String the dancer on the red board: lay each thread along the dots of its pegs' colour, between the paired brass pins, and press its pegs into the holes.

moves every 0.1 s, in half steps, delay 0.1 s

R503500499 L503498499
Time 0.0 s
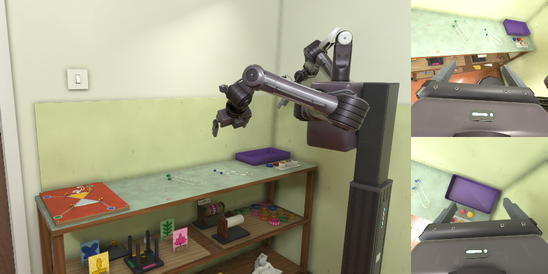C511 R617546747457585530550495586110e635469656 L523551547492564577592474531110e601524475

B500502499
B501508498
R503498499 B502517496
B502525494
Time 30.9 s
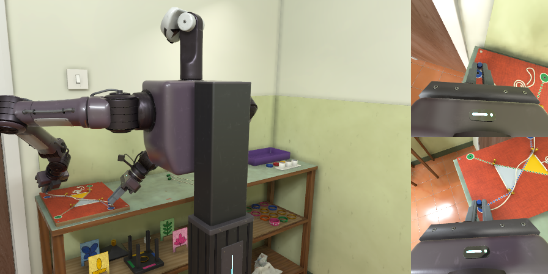C511 R409621538433571478468500595012e523579592 L335621566447571547567500575012e366529468

hold
R503498499
hold
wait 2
R506498501 L506498497
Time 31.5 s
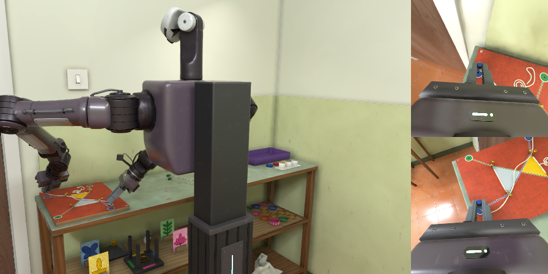C511 R408621538433571478468500595012e522579592 L335621566447571547567500575012e366529468

R511500501 L508498493
R512502502 L510500490
R512502502 L510502490
R511504501 L508506493
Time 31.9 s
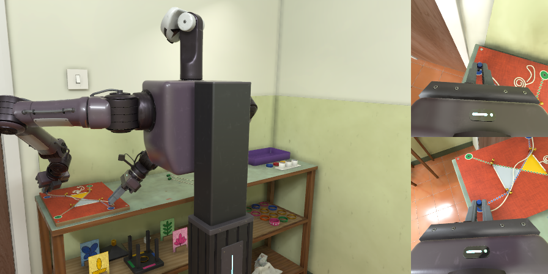C511 R410621539433571478468500595012e523579593 L336621565447571547567500575012e366529467

R506508501 L505508496
R503512499 L504510497
R503516499 L503514499
R503518499 L503518499
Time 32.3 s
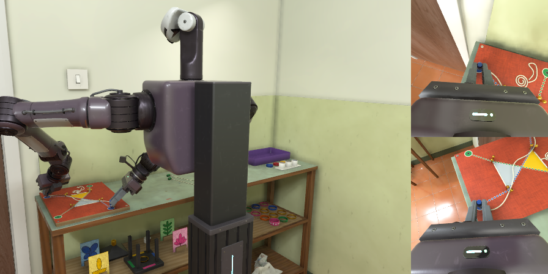C511 R411623539433571478468500595012e525579593 L337623564447570547567500575012e366529467

R504524500 L504520497
R504524500 L504522497
R504524500 L503522499
L504518497
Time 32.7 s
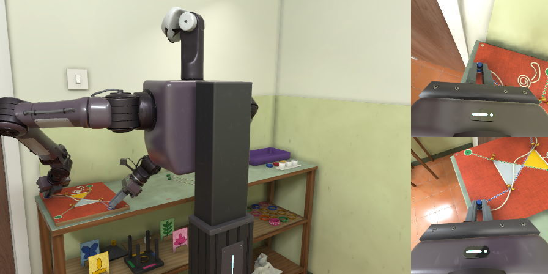C511 R410625539432569478468500595012e526580592 L336625564446569548566500575012e366530468

hold
hold
R504510500 L504510497
R504504500500500496517 L504502497496502495516
R504502500
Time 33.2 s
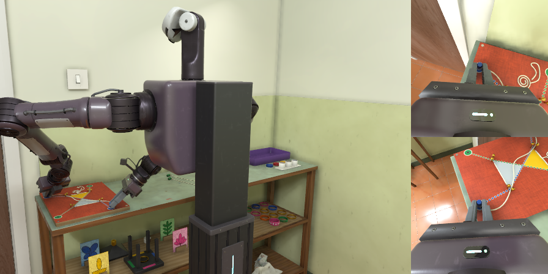C511 R410625539432569477468500595011e526580592 L336625564446569548566500575012e366531468

L504500497498500499500
hold
R504500500 L504496500
hold
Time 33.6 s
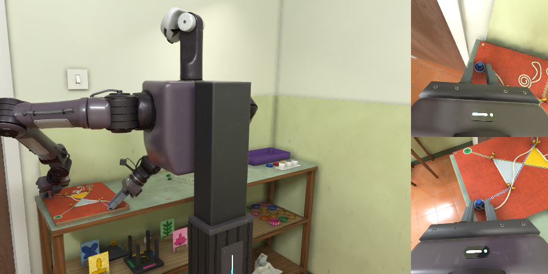C511 R411626539433570478469500595029e526580592 L336625564447571547566500575028e366530467

R503496499
R504490500 L504490497
R510480503 L509480496
R518470508497504498500 L516468495501498498500
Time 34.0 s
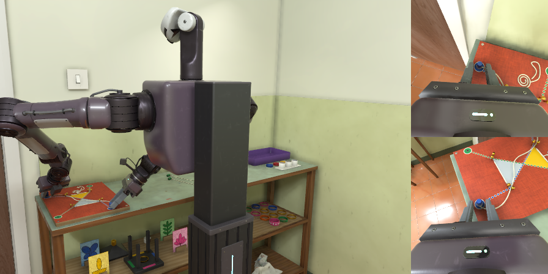C511 R411625539433571478468500595028e526580592 L337625564447571547567500575028e366530467

R526462515491510495500 L526460498503496495500
R535462528483524489500 L543458510507494488500
R545466543473540483500 L560464524511490481500
R554476560464556478500 L577476543513484473500e494494540
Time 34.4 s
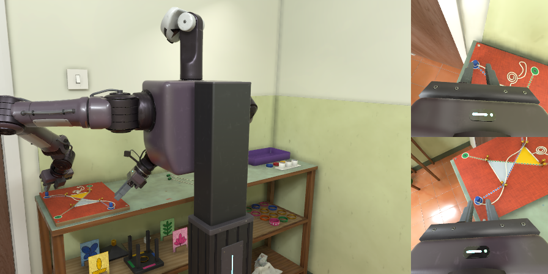C511 R416617543434572479478508597028e529578595 L342617564450572548564494576028e367528464

R559486572457570474500 L591486555514482467503e495496559
R560492577453580474500 L596488562516480463500e495500563
R562494578452584476500 L598492562517478461500
R563492576453586478500 L598492562515476460500
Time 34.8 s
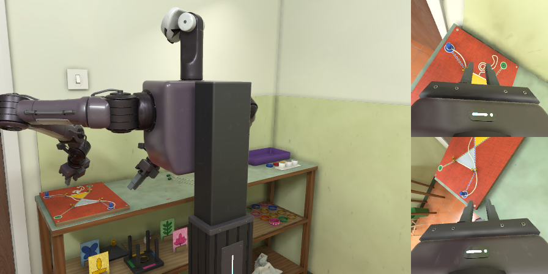C511 R428613558439578488530537588028e538577595 L361613575461577550550472582028e366528473

R563492576455588482500 L598492562513476459500
R565494577459590484500e540470515 L597492563512476461500
R565494577460590485503e540446531 L597494563511476460500
R562492578460590489500e544434531 L597492563509476459500
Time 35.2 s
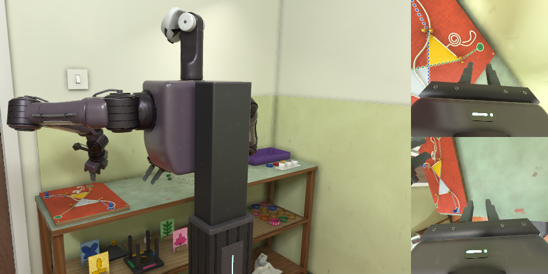C511 R442612575446584499579552533028e548573597 L382612589476581553523452585031e367531488

R562492578463592493500e546442521 L597492563509476459503
R563494576466594495500e544444515 L597492561507476458500
R561494575467594498500e542452507 L597492561507474458500
R561492575470596501500 L597496561504476456500
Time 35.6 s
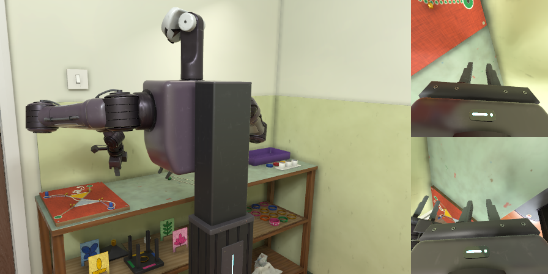C511 R456610592454588510579546460032e559559602 L404611604492583555490445583034e372536502

R563492576472596505500 L597500561500478454500
R561492575475596509500 L596502562499478452500e541532557
R560492577476596510500 L594504561498478451500e545532555
R560492577479596513500 L594506561494480449500e550538551
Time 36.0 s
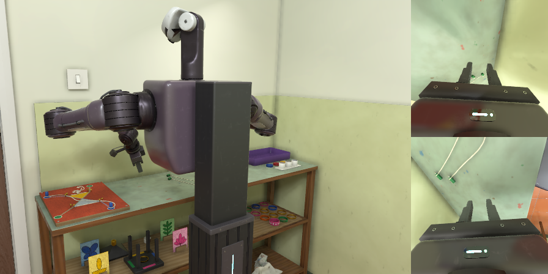C511 R469609610462590521528533410032e569552600 L425611618511583555457454578034e380542515

R561492575481596517500 L593508559492482448500e557542550
R561492575483596518500 L590506557491482449500e561538547
R561492575486596522500 L583506553491484454500e563532544
R559492574488594525500 L566504541493488464500
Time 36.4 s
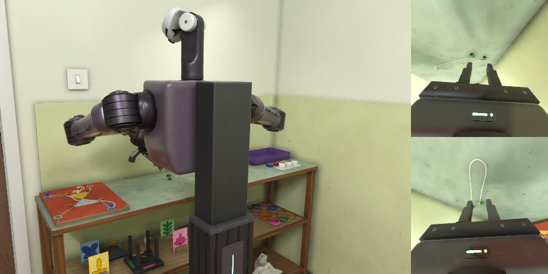C511 R483607627471590532456517412032e577546597 L446613632534577554432481571034e392551526

R559492574489594528500 L548502529494490474500
R559490574492594530500 L526500515497494485500
R559490574495594534503 L509498505499498493500
R559492574497592537500 L501498498
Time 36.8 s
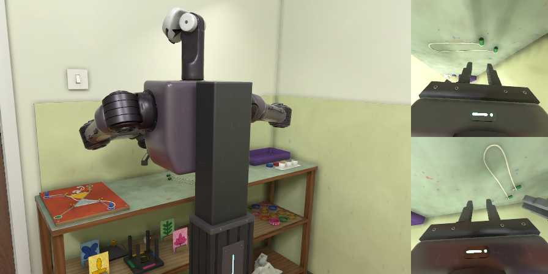C511 R497606644480588543407497464032e582542594 L457614639546571553425499566034e401555532

R559492574499588538500
R554492567501580535500
R543492554503566531500
R528494536503546524500e501518494
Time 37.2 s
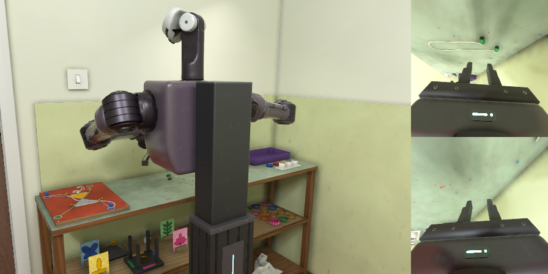C511 R510605661488584553409469528035e585538592 L458614640547571553425500566034e402555532

R518494521503528515500e497546489
R514498508501516507500e496544491
hold
hold
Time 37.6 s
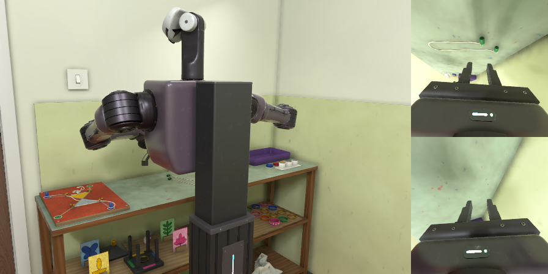C511 R515604667491582557424458549035e586544590 L458614640547571553425500566034e401555532

R499498497
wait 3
R498496495 L498498495
hold
hold
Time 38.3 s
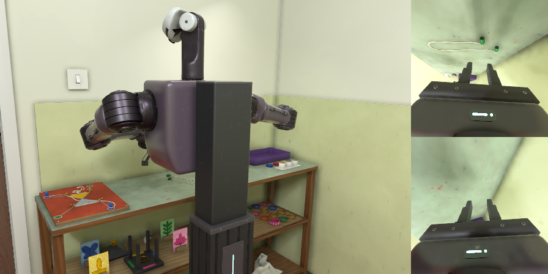C511 R515604667492582557424458549035e586544590 L458614639547571553425500566034e401555531

hold
L499510497500496500500
L497524496500490500494
L497542494500484500500
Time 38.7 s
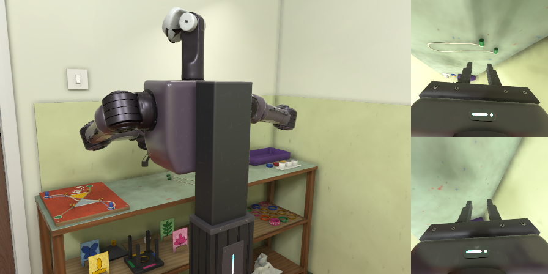C511 R514604667491582557424458549035e586544590 L457616639545571554424500564034e401555531

L492554493500482500491
L494554494501484498500
L496544495503488499500
L498528495502494501500
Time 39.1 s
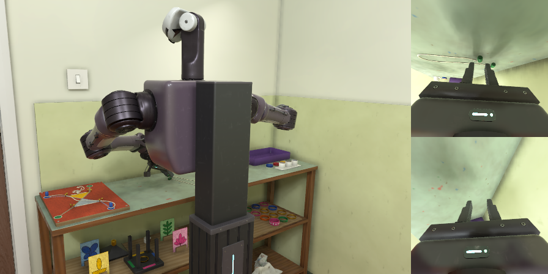C511 R514604667492582557424458549035e586544590 L456627639539571559416501555025e403562528

L499514497500498500475
L501504498
hold
hold
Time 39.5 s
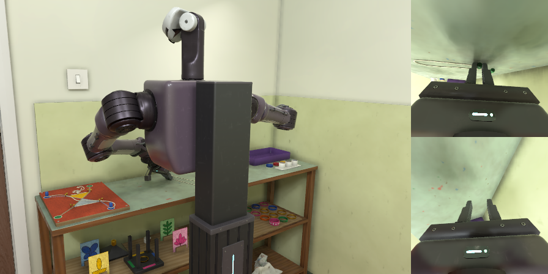C511 R514604667491582557424458549035e586544590 L456630639538570560415500553012e404564527

R497498496
R488500493 L500492496
R471502491501498498500 L498484492501502503500
R449502485508496498500 L485472485505508512500
R431502480514492499500 L473468471509516521500
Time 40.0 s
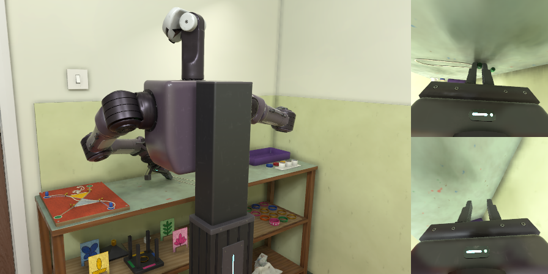C511 R511604666492582557423458549035e584548591 L456629638538571560416499554012e403564527

R414504477517490503500 L455466450513528535500e442462477
R404504479519490504500e451570498 L443468434517538548500
R401508481516494500500e431594492 L431474423518546558500
R403514485510500494500e411598492 L425480417517552564500
